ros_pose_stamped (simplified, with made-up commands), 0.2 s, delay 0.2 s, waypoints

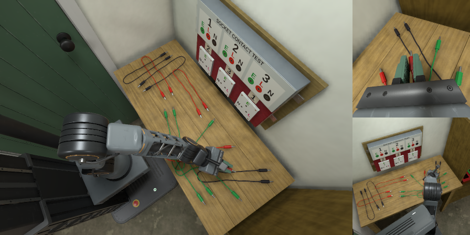R 449 -304 828, 50 -71 -50, -82 -57 -1, 12. Base. Camera 294 -270 1541, 15 33 -93, 82 -56 -7
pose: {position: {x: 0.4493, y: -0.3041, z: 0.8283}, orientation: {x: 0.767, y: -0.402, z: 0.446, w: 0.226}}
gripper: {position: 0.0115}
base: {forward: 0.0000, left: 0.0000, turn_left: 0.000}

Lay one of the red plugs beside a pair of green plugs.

pose: {position: {x: 0.3606, y: -0.3729, z: 0.8261}, orientation: {x: 0.667, y: -0.554, z: 0.385, w: 0.317}}
gripper: {position: 0.0000}
